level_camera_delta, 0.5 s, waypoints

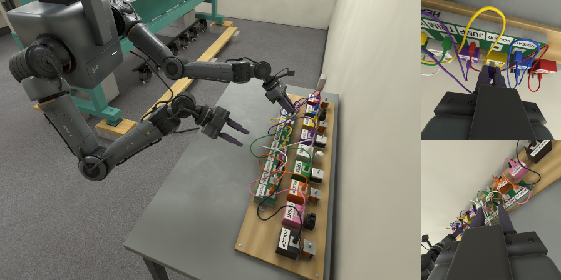R 98 535 566, 86 45 -22, -48 58 -66, 33. L 337 624 840, 66 70 -27, 38 0 93, 15. Base. Camera 734, 0 69 72, 100 0 0

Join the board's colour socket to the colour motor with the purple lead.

R500500499478488506500 L504517503500500500485 B500500500
